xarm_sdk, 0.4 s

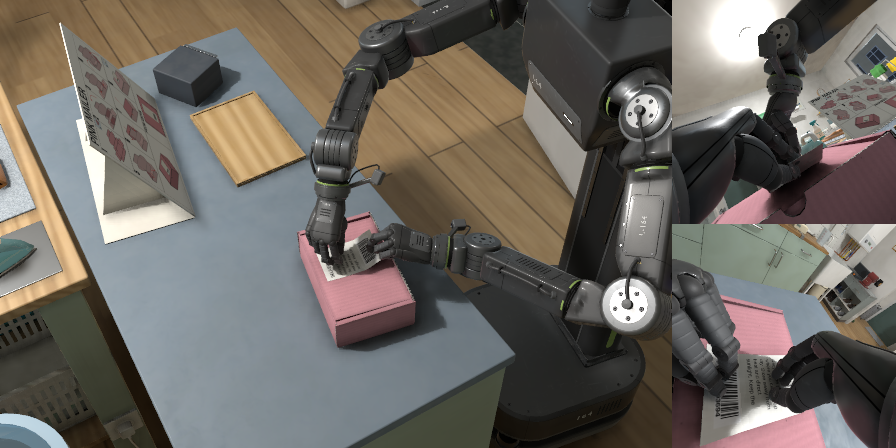R 589 76 947, -10 4 -99, 65 76 -3, 8, tips 12 29 104, 20 50 105, 5 50 105, -8 34 56, -18 33 51. L 527 86 956, 70 -46 -55, -54 15 -83, 0, tips 12 -27 105, 20 -37 104, 5 -35 103, -8 -36 47, -19 -35 43. Base. Camera 848 983 2089, -18 -64 -75, -94 33 -5
right.set_servo_cartesian([589.0, 76.0, 946.6, -178.0, -5.8, 139.4])
right.set_gripper_position(88)
right.move_thumb(12.2, 28.9, 104.4)
right.move_index(20.2, 49.8, 105.1)
right.move_middle(5.3, 50.0, 105.4)
right.move_ring(-8.1, 33.9, 55.7)
right.move_little(-18.1, 32.7, 50.5)
left.set_servo_cartesian([526.8, 85.5, 956.2, -123.5, -8.5, -118.0])
left.set_gripper_position(0)
left.move_thumb(12.1, -27.0, 104.8)
left.move_index(19.6, -36.8, 103.7)
left.move_middle(5.1, -35.2, 102.5)
left.move_ring(-8.3, -36.1, 47.2)
left.move_little(-18.5, -34.9, 42.9)
base.move(0.0, 0.0, 0.0)

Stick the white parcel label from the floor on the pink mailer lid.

right.set_servo_cartesian([568.5, 70.5, 942.6, -177.9, -6.0, 139.5])
right.set_gripper_position(87)
right.move_thumb(12.2, 29.2, 104.1)
right.move_index(20.2, 49.9, 105.1)
right.move_middle(5.3, 49.8, 105.0)
right.move_ring(-8.9, 33.9, 55.2)
right.move_little(-18.0, 32.7, 50.6)
left.set_servo_cartesian([526.3, 85.1, 956.6, -123.4, -8.4, -118.0])
left.move_thumb(13.0, -37.3, 101.8)
left.move_index(18.5, -35.2, 102.8)
left.move_middle(3.8, -30.8, 99.7)
left.move_ring(-8.4, -36.2, 47.1)
left.move_little(-18.0, -34.9, 43.7)
base.move(-0.1, 0.1, 0.0)
